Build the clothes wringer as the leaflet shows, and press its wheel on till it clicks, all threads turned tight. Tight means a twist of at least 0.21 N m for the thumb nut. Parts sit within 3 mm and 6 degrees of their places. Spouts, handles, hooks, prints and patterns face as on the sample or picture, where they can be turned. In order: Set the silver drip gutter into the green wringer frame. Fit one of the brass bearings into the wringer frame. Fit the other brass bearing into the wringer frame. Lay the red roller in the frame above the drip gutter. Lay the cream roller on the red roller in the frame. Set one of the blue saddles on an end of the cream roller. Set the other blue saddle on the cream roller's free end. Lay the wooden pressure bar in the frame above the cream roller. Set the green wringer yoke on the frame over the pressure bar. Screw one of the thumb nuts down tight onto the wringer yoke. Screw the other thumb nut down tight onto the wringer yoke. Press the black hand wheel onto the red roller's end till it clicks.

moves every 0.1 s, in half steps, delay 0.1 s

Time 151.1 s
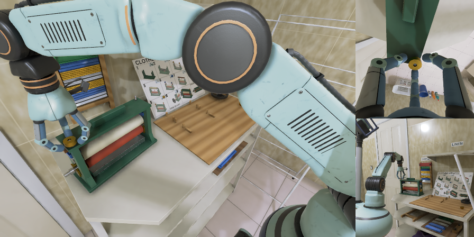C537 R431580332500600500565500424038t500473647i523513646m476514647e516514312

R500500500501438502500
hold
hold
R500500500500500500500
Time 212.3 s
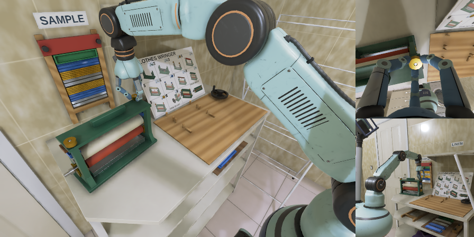C537 R461580393505599510600494508023t500482646i518511647m483511646e529513336

R501500502504564505500
hold
Rt500510495i485492492m512491493
Rt500507497i489494495m508493496
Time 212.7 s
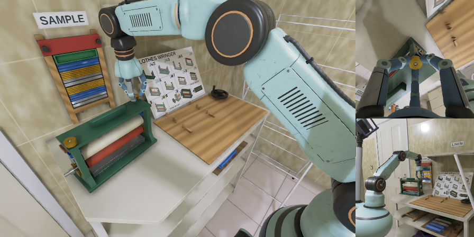C537 R461580393505599510591499460023t500482646i518510647m484511646e529513336

Rt500505498i491496496m506495497
R500500500500498500500t500502499i497498499m503498499
R500500500500496500500t500499500i501500500m500501500
R500500500499494498500t500497500i503501500m498502500
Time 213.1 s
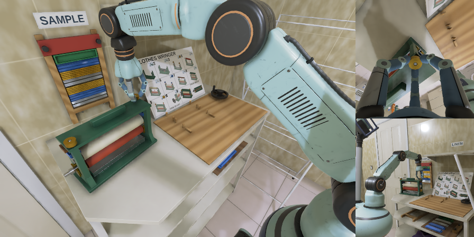C537 R461580393505599510592499460024t500481646i519511647m483511646e529513336

R500500500499488498500t500496500i504502500m496503500
R500500500499452496500t500493500i505503499m494503500
R500500500497412493500t500495500i503502499m496501500
R500500500494394489500
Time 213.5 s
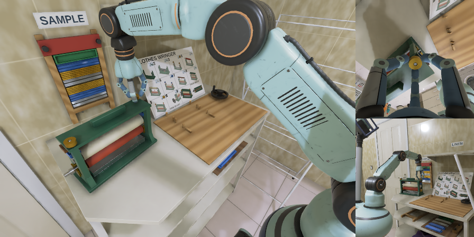C537 R461580394505599510597497477034t500476647i522513647m479513646e529512336

R500500500494390489500
R500500500494388489500
R500500500494390489500
R500500500494390489500
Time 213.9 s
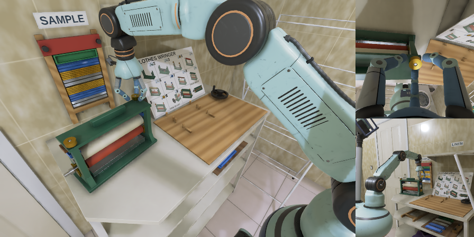C537 R461580393505599510583490556038t500473647i524514646m477513646e529512336

R500500500494390489500i499500500
R500500500494390489500
R500500500494390489500
R500500500494390489500
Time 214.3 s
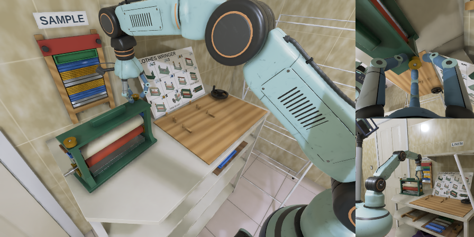C537 R461580393505599510514490598038t500473647i523514646m477513646e529513336

R500500500494390489500
R500500500494390489500
R500500500494390489500
R500500500495390491500
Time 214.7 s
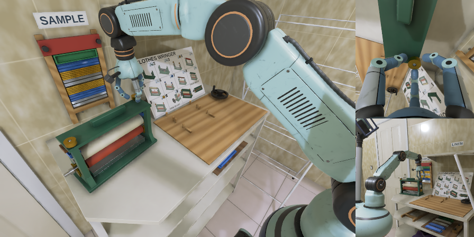C537 R461580393505599510436496577037t500473647i523514646m477513646e529513337

R500500500494390489500
R500500500494392489500
R498500501494390489500
R500500500494388489500
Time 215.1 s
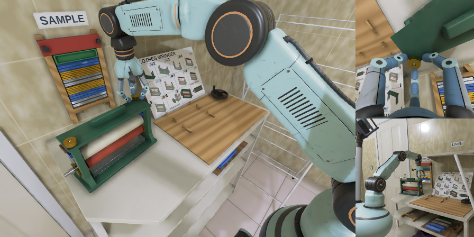C537 R461580393505599510400505506037t500473647i523514646m477513646e529513337

R500500500494388489500
R500500500495392491500
R500500500494390489500
R500500500494390489500
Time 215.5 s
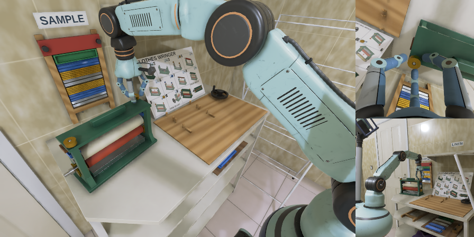C537 R461580394505599510429510430037t500473647i523514646m477513646e529513337

R500500500494388489500
R500500500495388491500
R500500500495388491500
R500500500496390488500
